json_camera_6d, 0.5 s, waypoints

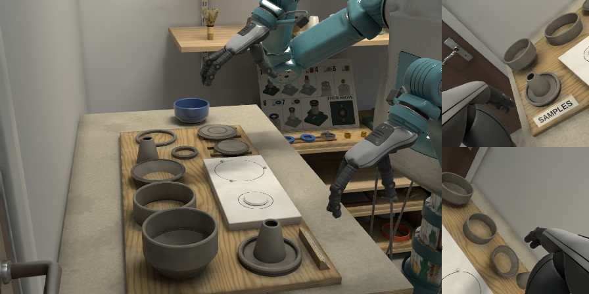R 46 -142 1148, -1 92 39, -92 14 -36, 96, tips 15 -36 106, 21 130 107, 4 130 108. L 240 88 862, 3 91 40, 92 -18 35, 96, tips 15 12 123, 21 -106 124, 4 -106 125. Camera 555, 1 -92 -39
{"right": {"position": [0.046, -0.142, 1.148], "rotation": [0.389, 0.362, -0.847, -0.921, 0.145, -0.361], "gripper": 0.096, "thumb": [0.015, -0.036, 0.106], "index": [0.021, 0.130, 0.107], "middle": [0.004, 0.130, 0.108]}, "left": {"position": [0.240, 0.088, 0.862], "rotation": [-0.390, -0.362, 0.847, 0.920, -0.184, 0.345], "gripper": 0.096, "thumb": [0.015, 0.012, 0.123], "index": [0.021, -0.106, 0.124], "middle": [0.004, -0.106, 0.125]}}

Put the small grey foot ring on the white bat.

{"right": {"position": [0.040, -0.139, 1.154], "rotation": [0.373, 0.363, -0.854, -0.928, 0.137, -0.347], "gripper": 0.096, "thumb": [0.015, -0.034, 0.108], "index": [0.021, 0.128, 0.109], "middle": [0.004, 0.128, 0.110]}, "left": {"position": [0.240, 0.091, 0.864], "rotation": [-0.389, -0.363, 0.847, 0.920, -0.186, 0.344], "gripper": 0.096, "thumb": [0.015, 0.012, 0.123], "index": [0.021, -0.106, 0.124], "middle": [0.004, -0.106, 0.125]}}
